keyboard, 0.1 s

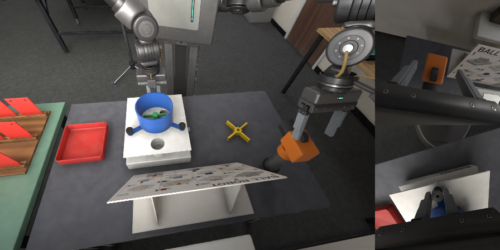R -118 538 545, 0 100 0, 99 0 13, 27. L 351 362 246, 6 91 -40, -99 0 -14, 88. Base. Camera 667, 4 81 58, 100 -5 0

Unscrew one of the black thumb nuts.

R> e10 z13
